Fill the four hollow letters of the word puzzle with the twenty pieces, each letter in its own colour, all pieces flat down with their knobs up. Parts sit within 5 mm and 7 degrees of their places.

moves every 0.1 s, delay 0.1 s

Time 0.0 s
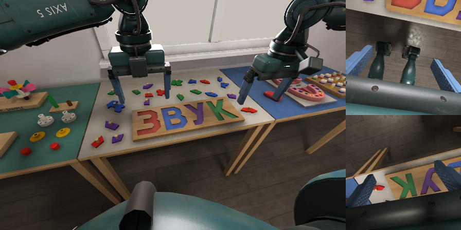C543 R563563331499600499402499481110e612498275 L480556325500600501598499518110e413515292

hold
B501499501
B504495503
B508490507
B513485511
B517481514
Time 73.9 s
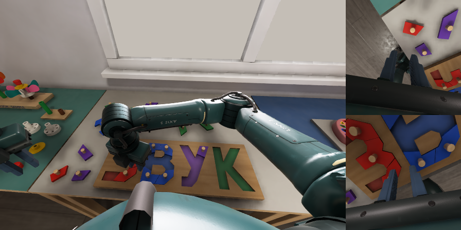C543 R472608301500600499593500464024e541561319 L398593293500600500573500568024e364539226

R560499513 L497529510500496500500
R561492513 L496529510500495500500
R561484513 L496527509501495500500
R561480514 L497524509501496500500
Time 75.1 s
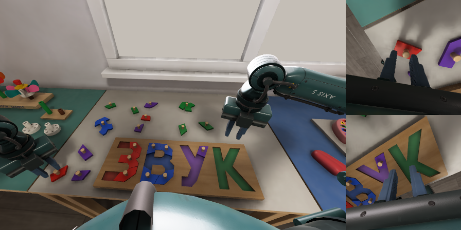C543 R551588318499600500593500464024e617545290 L396614300500600500565500576024e364544234

R548489510
R531493507
R517496504
R506498502
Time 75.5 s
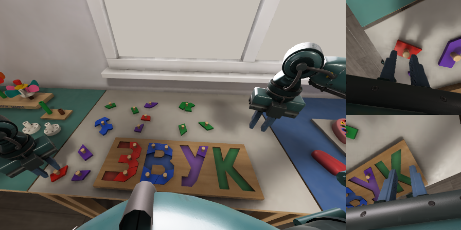C543 R568583322499600500593500464024e625542275 L396614300500600500565500576024e364544234

hold
R500500500
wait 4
L500500499
hold
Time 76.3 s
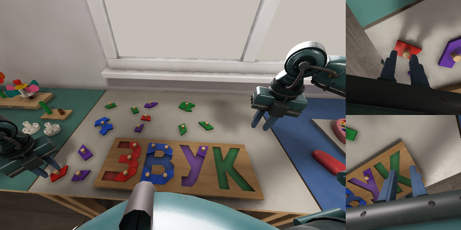C543 R569583322500600500593500464024e626541275 L396614300500600500565500576024e364544234

hold
hold
L500502502
L501503503501499500500
L501506503
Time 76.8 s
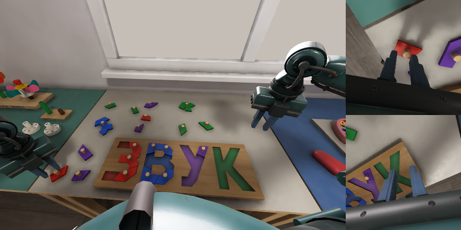C543 R569583322500600500593500464024e626541275 L396614300500600500565500576024e364544234

L501508502500500500500
L501511501
L500512500
L500509500
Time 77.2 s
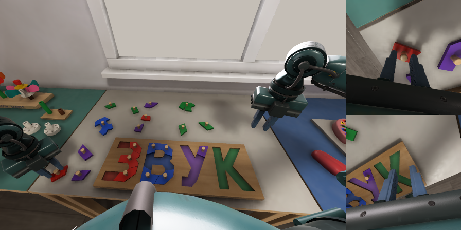C543 R569583322500600500593500464024e626541275 L396617301501600500565500576024e365545235

L500506501
hold
L500501500
hold
